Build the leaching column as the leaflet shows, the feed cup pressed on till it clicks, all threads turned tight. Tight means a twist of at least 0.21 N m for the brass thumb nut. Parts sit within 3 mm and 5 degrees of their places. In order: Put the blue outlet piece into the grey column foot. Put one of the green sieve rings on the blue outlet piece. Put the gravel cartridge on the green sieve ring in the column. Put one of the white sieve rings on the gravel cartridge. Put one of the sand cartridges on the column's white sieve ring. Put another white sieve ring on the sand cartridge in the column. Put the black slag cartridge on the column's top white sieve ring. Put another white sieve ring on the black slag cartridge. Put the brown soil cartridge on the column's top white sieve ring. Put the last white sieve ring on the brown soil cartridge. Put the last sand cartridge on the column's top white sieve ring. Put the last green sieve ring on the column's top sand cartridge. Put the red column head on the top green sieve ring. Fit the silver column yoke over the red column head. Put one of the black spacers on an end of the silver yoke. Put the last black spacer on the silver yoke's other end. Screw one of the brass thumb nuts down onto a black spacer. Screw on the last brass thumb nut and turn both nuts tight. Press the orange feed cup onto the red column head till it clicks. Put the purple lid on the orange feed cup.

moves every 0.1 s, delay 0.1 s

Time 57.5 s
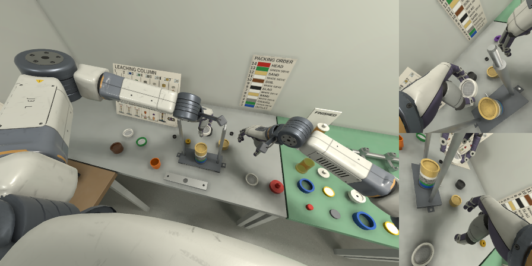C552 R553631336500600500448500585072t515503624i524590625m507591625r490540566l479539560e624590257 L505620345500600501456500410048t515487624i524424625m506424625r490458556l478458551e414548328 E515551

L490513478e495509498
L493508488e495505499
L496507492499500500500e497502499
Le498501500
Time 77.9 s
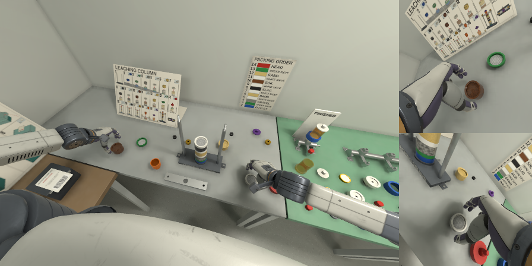C552 R559654310500600500486499599077t515501624i524593626m506593625r490540566l479539560e632587240 L392649351500600500494500400077t515499624i523407625m506407625r490460566l478461560e363555264 E515551

hold
L500511500t500495500i500505500m500505500
L501522500
L501524500t500495500i500505500m500505500
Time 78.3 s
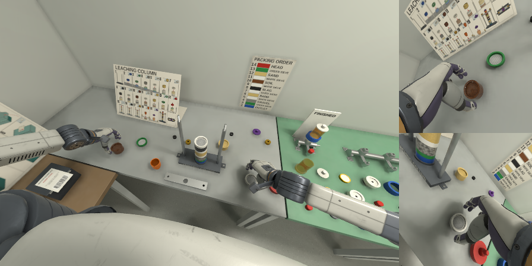C552 R559654310500600501486499599077t515501624i524593626m506593625r490540566l479539560e632587241 L392653351500600500494500400070t515496624i523411625m506411625r490460566l478461560e364556267 E515551

L501517500500500499500t500495500i500505500m500505500
L500509500t500495500i500505500m500505500
Lt500495500i500505500m500505500
L500501500t500495500i500505500m500505500
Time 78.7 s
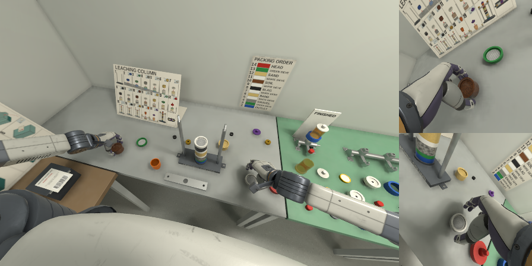C552 R559654310500600500486499599077t515501624i524593626m506593625r490540566l479539560e632587240 L392658351501600500494500400057t515490624i523418625m506417625r490460566l478461560e364556270 E515551

Lt500495500i500505500m500505500
Lt500496500i500505500m500505500
Lt500501500i500505500m500505500
Lt501488499i500505500m500505499r500500499l501499499
Lt502473495i499510498m500510497r500500497l501500497
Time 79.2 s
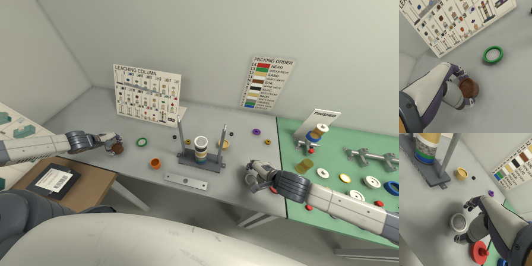C552 R559654310500600500486499599077t515501624i524593626m506593625r490540566l479539560e632587240 L392658351500600500494500400052t515489624i523422625m506422625r490460566l479461560e364556270 E515551

Lt503461490i499515497m500515495
L500499500t503464491i499516497r500500497l501500497
L502494501500501500500t503464490i498519496m500519494r500500497l501499497
L505488501500502500500
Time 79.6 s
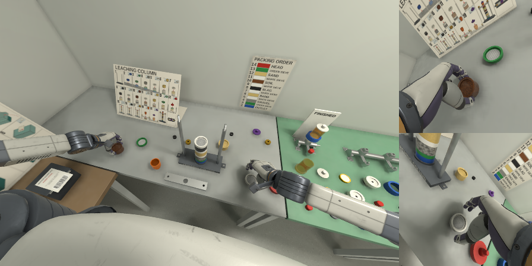C552 R559654310500600500486500599077t515501624i524593626m506593625r490540566l479539560e632587240 L392658351500600500494500400048t515485624i524422625m506422625r490460562l479461556e364556269 E515551

L514482504500502500500r500500497l500500498
L525477507500503500500r500499497l500500498
R500500500 L538473511
L546470513500502500500
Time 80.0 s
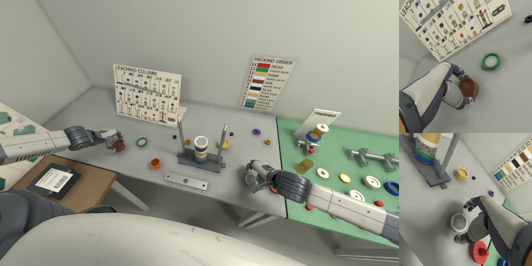C552 R559654310500600500486499599077t515501624i524593626m506593625r490540566l479539560e632587240 L399651353500600500490500400048t515485624i524422625m506422625r490460559l479460553e364555269 E515551

L549469513r500499498l500499498
L550469514500501500500
L550469513
L551469514t502464490r500499499l500499499
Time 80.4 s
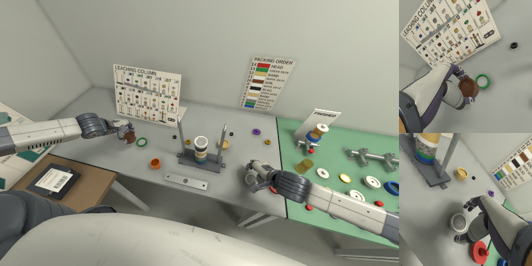C552 R559654310500600500486500599077t515501624i524593626m506593625r490540566l479539560e632587240 L420637359500600500489500401048t515485624i524422625m506422625r490459557l478459551e367555278 E515551

L551470513
L551471512
L552472510500501500500
L553473509500502500500
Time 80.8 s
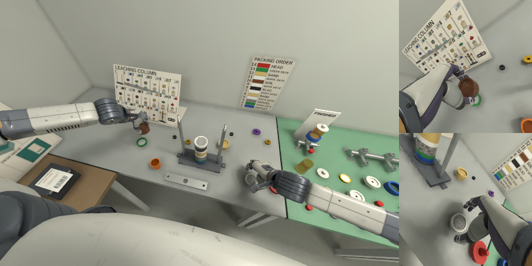C552 R559654310500600500486500599077t515501624i524593626m506593625r490540566l479539560e632587240 L437627363500600500489500401048t515485624i524422625m506422625r490458556l478458551e372554291 E515551

L554474508500503500500
L555476506500503500500
L556478505500503500500
L556479504500503500500
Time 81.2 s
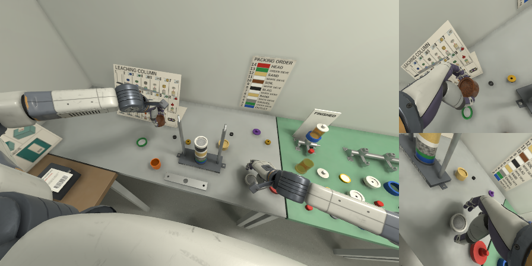C552 R559654310500600500486500599077t515501624i524593626m506593625r490540566l479539560e632587240 L458618366500600500486500401048t515485624i524422625m506422625r490458556l478458551e383552306 E515551

L557479501500504500500
L557481496500504500500
L555485487500504500500
L552489478500504500500e535493525
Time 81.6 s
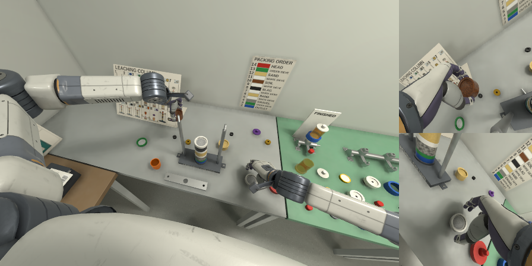C552 R559654310500600500486500599077t515501624i524593626m506593625r490540566l479539560e631587240 L480610366500600500481500402048t515485624i524422625m506422625r490458556l478458551e397550319 E515551

L546494466e532494521
L539498458500503499500e531496517
L529503452
L519506453500502500500
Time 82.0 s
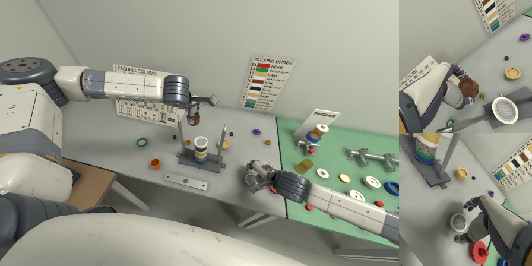C552 R559654310500600500486499599077t515501624i524593626m506593625r490540566l479539560e631587240 L498609350500600500477500403048t515485624i524422625m506422625r490458556l478458551e409549326 E515551

L511506460
L506505471500501500500
L503503483
L502502490
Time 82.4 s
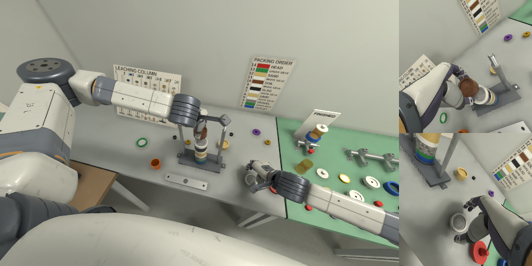C552 R559654310500600500486500599077t515501624i524593626m506593625r490540566l479539560e631587240 L501611338500600500476500403048t515485624i524422625m506422625r490458556l478458551e413551328 E515551

L501501496
hold
hold
hold
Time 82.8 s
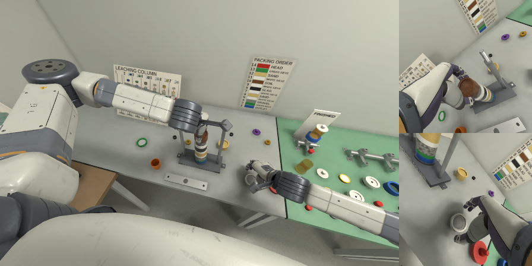C552 R559654310500600500486499599077t515501624i524593626m506593625r490540566l479539560e631587240 L502612337500600500475500403048t515485624i524422625m506422625r490458556l478458551e414552328 E515551

R500510500499500499500t500505500i499497500m500495500 L500507499e500501501
R500518500 L500514499499500500500e501505501
R500520500t500505500i500496500m500495500 L500515499e502507501
R501514501t500504500i500497500m500495500 L500511500e502506501
Rt500504500i500497500m500495500 L500509500
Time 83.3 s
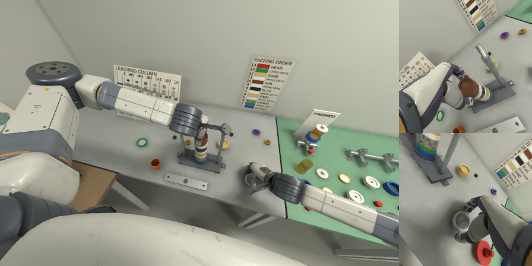C552 R559660310500600499486501599066t515507624i524589626m506587625r490540566l479539560e630590241 L502616336500600499475499403048t515485624i524422625m506422625r490458556l478458551e414553328 E515551

R500503500t500504500i500496500m500495500 L500510499
Rt500504500m500495500
Rt500504500i500496500m500495500 L500506500
Rt500504500i500496500m500495500
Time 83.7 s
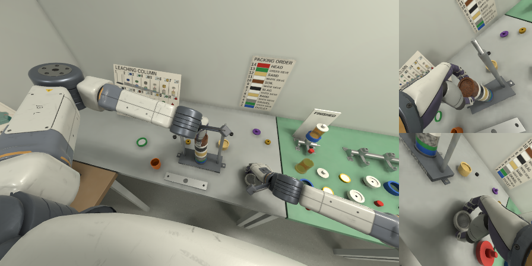C552 R560661310501600500486500599056t515511624i524585626m506580625r490540566l479539560e630590241 L502617337501600500475500403048t515485624i524422625m506422625r490458556l478458551e415554329 E515551

Rt500504500i500496500m500495500
Rt500499500i500496500m501500500
Ri500495500
Ri500495500
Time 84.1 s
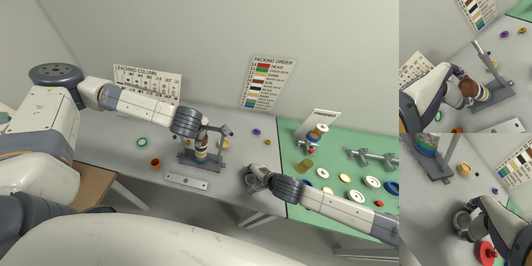C552 R560660310500600500486500599054t515511624i524579626m507579626r490540566l479539560e630590241 L502617337501600500475500403048t515485624i524422625m506422625r490458556l478458551e415554329 E515551

Ri500495500
Rt501509499i500497499m499496499
Rt502523497i499492498m499489497r500501498l500501498
Rt503536492i498485497m499484495r500500497l501500497
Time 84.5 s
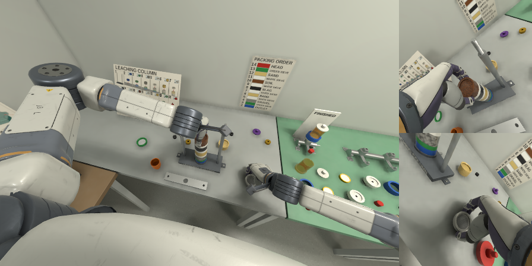C552 R560660310501600500486500599050t515513624i524578625m506578625r490540565l479539559e630590241 L502617337501600500475500403048t515485624i524422625m506422625r490458556l478458551e415554329 E515551

Rt502536491i498482496m500484495l501500497
Rt502536490i498480496m500482495r500500497l501501497
Rr500500497l501500498
Rl500500498
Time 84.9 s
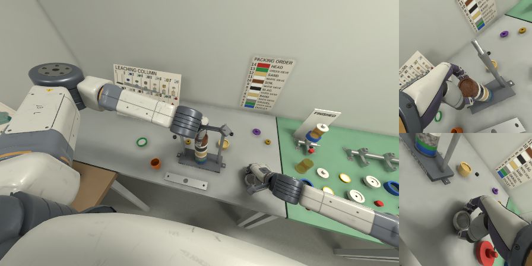C552 R560660310501600500486500599048t515515624i524578625m506577625r490540562l479540556e630590241 L502617337501600500475500403048t515485624i524422625m506422625r490458556l478458551e415554329 E515551

R500498501r500500497l500500498 L499504500t502481497i499510499m500509498
R500493502 L499501500t501500500i500501500m500501500
R498488504r500501497l500501498 L499500500t500502500i500498500m500498500
R495484507 L500500500t500504500i500496500m500496500
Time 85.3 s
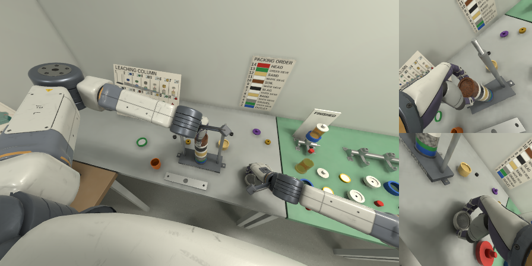C552 R559659311500600500486500599048t515515624i524578625m506577625r490540559l479540553e630589241 L502617337501600499475500403051t515487624i524422625m506421625r490458556l478458551e414554329 E515551

R491480513 L500499499t500510499i500489500m500490500r500501502l500501501
R487475519r499501499l500501499 Lt500515499i500484500m500485500r500503503l501502505
R484472524 L500494501t500510500i500490500m500490500r500501506l500501504
R482471526 L499485504t500503500i500497500m500496500r500501504l501502504
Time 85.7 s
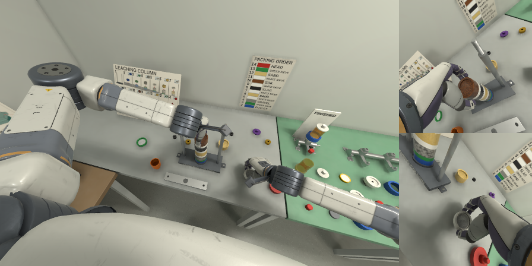C552 R555649317500600500486500599048t515515624i524578625m506577625r490541557l478541552e628589248 L502616336500600499475499403079t515501624i524406625m506407625r490460560l478460554e414553329 E515551

R482471527r500501499e488494533 L498477513r500500503l500501504
R482470527 L495473527r500500502l501501504
R482471528 L491478541r500500502l500499503e485485492
R481471529 L485485552r500500502l500500502e483491491
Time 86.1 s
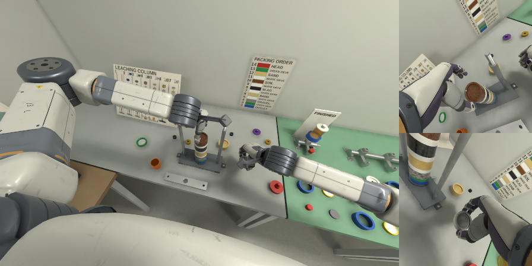C552 R548638328500600500486501599048t515515624i524578625m506577625r490542556l478541551e623586261 L500607346500600499475499403077t515499624i524407625m506407625r490460563l479461559e411548327 E515551

R481471530 L477495553r500500502l500500501e479497489
R482471530501500499500 L468501550e474501486
R482473529 L459510539r500500501
R481472530 L452514530501500500500
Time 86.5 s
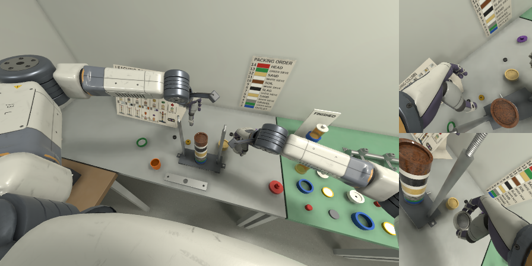C552 R542629337501600500486500599048t515515624i524578625m506577625r490542556l478541551e617583273 L491606362500600499475499403077t515499624i524407625m506407625r490460565l478461560e401548322 E515551

R479473529 L448520520
R476474528 L446523512
R473475525500500499500 L446526505e464509469
R470476521 L446527500e467508467
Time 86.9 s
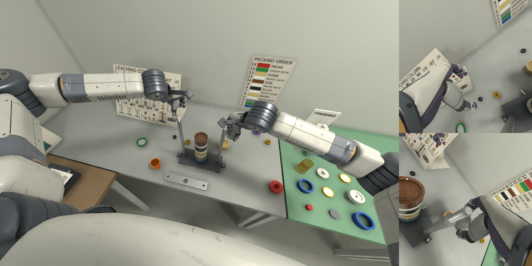C552 R532617350502600500486500599048t515515624i524578625m506577625r490542556l478541551e607579284 L469615370500600499475499403077t515499624i524407625m506407625r490460565l479461560e388553311 E515551

R466478513501500499500 L448529497e470506467
R462480505 L448531495
R462483496 L451532493
R462488486e473492517 L451535492
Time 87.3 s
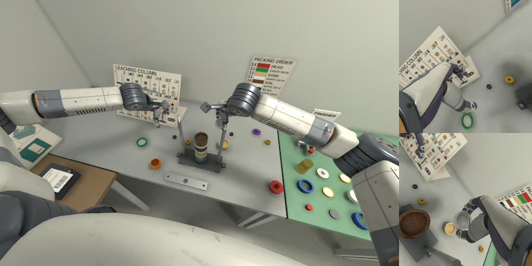C552 R518609353503600500486500599048t515515624i524578625m506577625r490542556l478541551e595576293 L449627368500600499475500403077t515499624i524407625m506407625r490460565l479461560e377555298 E515551

R465492478e477495513 L453538491
R469495473 L456539491
R476498473 L458539492
R482500476 L462538492
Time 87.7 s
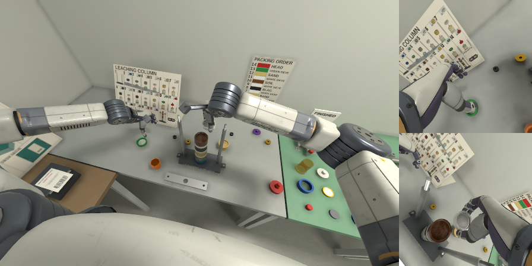C552 R507607345503600501486500599048t515515624i524578625m506577625r490542556l478541551e588575297 L433640365500600499475499403077t515499624i524407625m506407625r490460565l479461560e372557289 E515551

R488501482 L468533494
R492501488 L478525496
R495500493499500500500 L486516498
R497500495 L493509499
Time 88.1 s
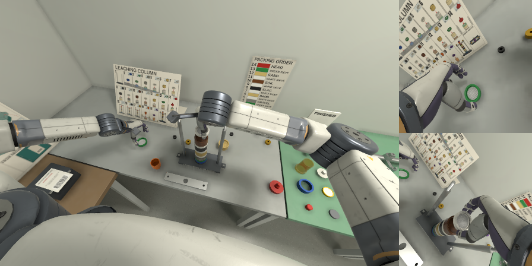C552 R502607338503600501486500599048t515515624i524578625m506577625r490542556l478541551e585576298 L422652363500600500475500403077t515499624i524407625m506407625r490460565l479461560e371559287 E515551

L496504499
R499500498
hold
L500500500500501500500
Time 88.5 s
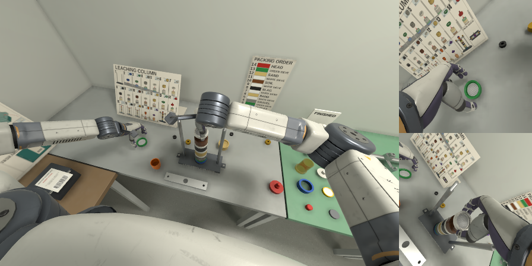C552 R502607337503600500486500599048t515515624i524578625m506577625r490542556l478541551e585576298 L420653363500600500475500403077t515499624i524407625m506407625r490460565l479461560e370559286 E515551

hold
hold
R501507500
R501513499500500499500
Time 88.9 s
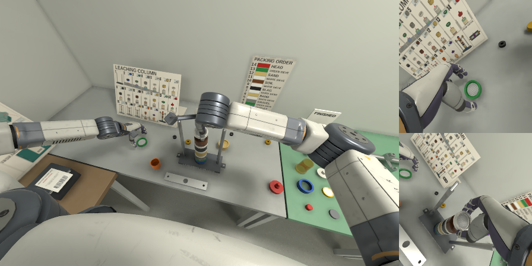C552 R502607337503600500486500599048t515515624i524578625m506577625r490542556l478541551e585576298 L420653363500600500474500403077t515499624i524407625m506407625r490460565l479461560e370559286 E515551

R501515499
R500510500
R500508500
R500506500t501536490r500501499l500500499
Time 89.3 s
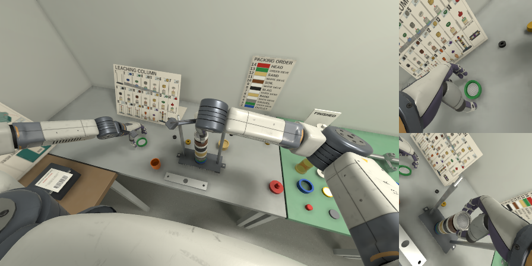C552 R502612337504600500486500599048t515514624i524577625m506577625r490542556l478541551e585579297 L420653363500600500474500403077t515499624i524407625m506407625r490460565l479461560e370559286 E515551

R500504500
R500502500
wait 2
Rt501519497i499490499m500491498
R500501500t501500500i500500501m500499500
R500500500t500498500i500502500m500502500
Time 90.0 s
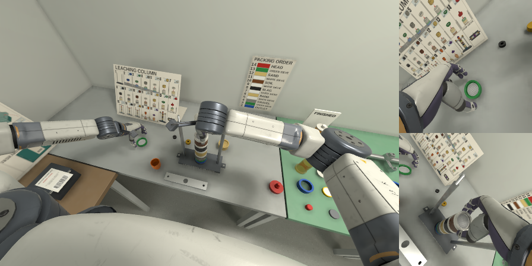C552 R502613337504600500486500599050t514513624i524578626m506578625r490543555l478541550e585579297 L420653363500600500474500403077t515499624i524407625m506407625r490460565l479461560e370559286 E515551

Rt500496500i500504500m500504500
Rt500490499i500510499m500510500r500499502l500499501
R500498500t501486500i500515500m500516500r500498506l500499503
R501492503500498500500t501491500i500510500m500510500r500499504l501498506
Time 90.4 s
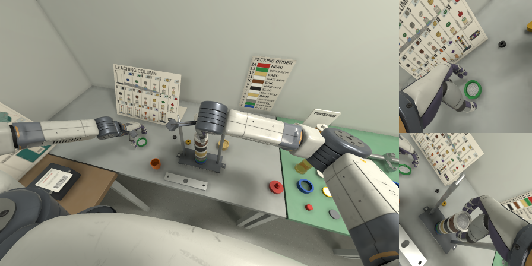C552 R502613337504600500486501599070t514504624i524588625m506588625r490542558l478541552e585579297 L420653363500600499474500403077t515499624i524407625m506407625r490460565l479461560e370559286 E515551

R503485507500496500500t501497500r500497504e505487502
R508478518500492500500r500499505l500500502
R514476529500489501500t500501500l500500502
R522479538500486501500
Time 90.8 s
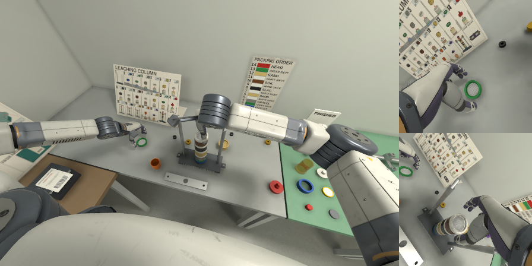C552 R504607341504600500479500598077t515501624i524593626m506593625r490540563l478540556e588574298 L420654363500600500474500403077t515499624i524407625m506407625r490460565l479461560e370559286 E515551

R529487539500485501500r500500502
R538502533500485501500l501500502
R544516524500485501500r500500501
R547529513500485501500
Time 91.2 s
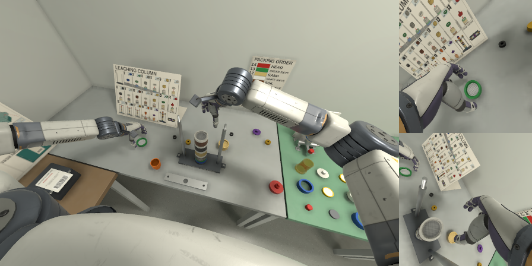C552 R515604355502600500460501592077t515501624i524593626m506593625r490540566l479539558e598573293 L421654363500600499474500403077t515499624i524407625m506407625r490460565l479461560e370559286 E515551

R546536505500485501500
R541543499500485501500e530516472
R534549496500484501500
R522554496500484501500
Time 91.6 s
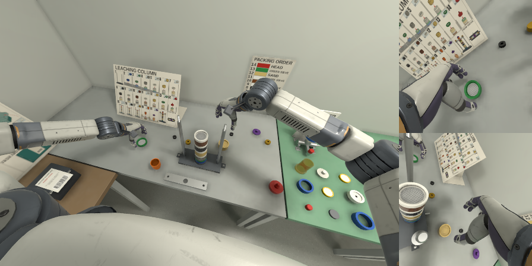C552 R533620356501600501440500580077t515501624i524593626m506593625r490540566l479539559e609579282 L420653363500600500474500403077t515499624i524407625m506407625r490460565l479461560e370559286 E515551

R510557498500486500500
R498555502500489500500
R492551504499491500500
R490539504500494500500
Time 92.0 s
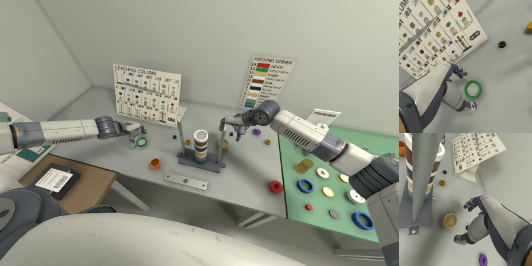C552 R535641357500600500428500569077t515501624i524593626m506593625r490540566l479539559e607588280 L420653363500600500474500403077t515499624i524407625m506407625r490460565l479461560e370559286 E515551

R492527503500497500500
R495515502
R497509501500499500500
hold
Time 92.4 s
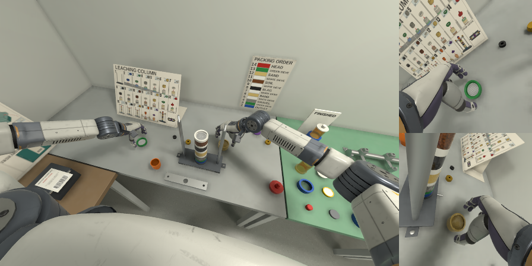C552 R533649358500600500426500567077t515501624i524593626m506593625r490540566l479539559e604592280 L420653363500600500474500403077t515499624i524407625m506407625r490460565l479461560e370559286 E515551

hold
hold
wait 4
R500500499
hold
